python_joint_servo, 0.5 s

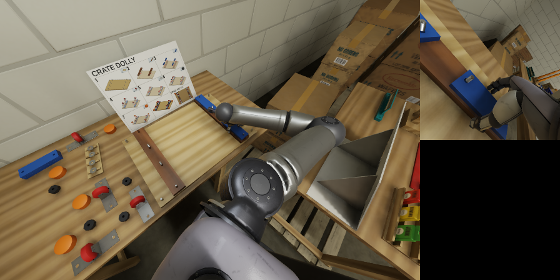R joints 100 117 65 129 -136 -99 120, 242 -477 43, 0 -1 -100, -26 -97 1, 64, tips 12 -1 104, 19 76 105, 5 76 105, -9 35 51. Torso joints 734. Base. Head -54 57. Camera 90 -59 593, 32 -44 -84, -81 -58 0
arm.servo_j([1.740, 2.037, 1.130, 2.244, -2.382, -1.723, 2.087])
arm.gripper.move(0.064)
arm.move_thumb(0.012, -0.001, 0.104)
arm.move_index(0.019, 0.076, 0.105)
arm.move_middle(0.005, 0.076, 0.105)
arm.move_ring(-0.009, 0.035, 0.051)
torso.move(0.734)
base.move(0.000, 0.000, 0.000)
head.move(-0.948, 0.999)

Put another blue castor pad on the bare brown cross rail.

arm.servo_j([1.741, 2.038, 1.134, 2.247, -2.380, -1.727, 2.086])
arm.move_thumb(0.012, 0.001, 0.104)
arm.move_index(0.020, 0.078, 0.105)
arm.move_middle(0.005, 0.077, 0.105)
arm.move_ring(-0.009, 0.034, 0.054)
head.move(-0.946, 0.999)
